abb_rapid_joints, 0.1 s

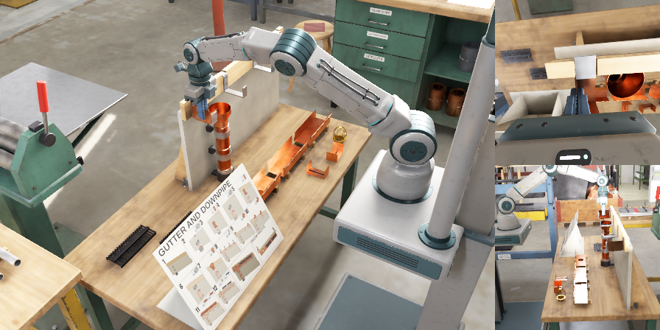R joints -20 52 -31 65 28 69 -11, 709 54 348, 2 3 -100, 0 -100 -3, 1. Torso joints 600. Base. Camera -133 1072 1211, 43 -64 -64, -85 -53 -4
MoveAbsJ [-20.0,51.7,-31.3,65.0,27.8,68.8,-11.1], vmax, fine, tool0;
g_MoveTo 1.3;
Set_torso [600.5];
Set_base [0.0,0.0,0.0];

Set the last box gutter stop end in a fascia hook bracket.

g_MoveTo 15.3;
Set_base [0.1,0.0,0.0];
